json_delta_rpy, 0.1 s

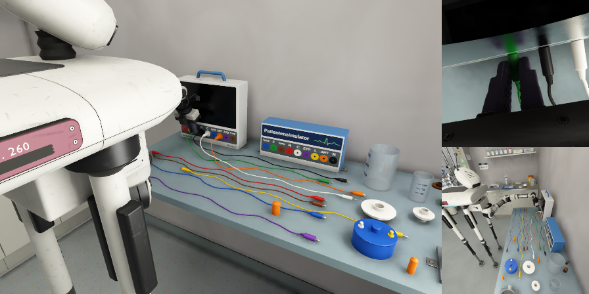R 873 274 59, 41 0 -91, 0 -100 0, 10. Base. Camera -103 -472 535, 77 47 -42, 51 -86 -2

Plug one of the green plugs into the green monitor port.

{"arm": {"grip": 0.22}}
